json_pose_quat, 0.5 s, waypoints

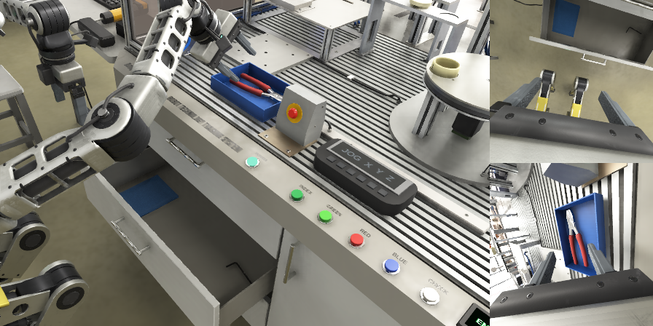R 672 -214 575, 66 -16 -73, -75 -7 -66, 61. L 342 -9 479, 0 0 -100, 0 -100 0, 110. Camera 66 -857 1032, 54 54 -65, 74 -67 6
{"right": {"position": [0.672, -0.214, 0.575], "rotation": [0.188, -0.662, 0.654, -0.314], "gripper": 0.061}, "left": {"position": [0.342, -0.009, 0.479], "rotation": [0.000, 1.000, 0.000, 0.000], "gripper": 0.110}}

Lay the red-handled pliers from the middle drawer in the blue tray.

{"right": {"position": [0.571, -0.214, 0.598], "rotation": [0.185, -0.664, 0.654, -0.312], "gripper": 0.110}}
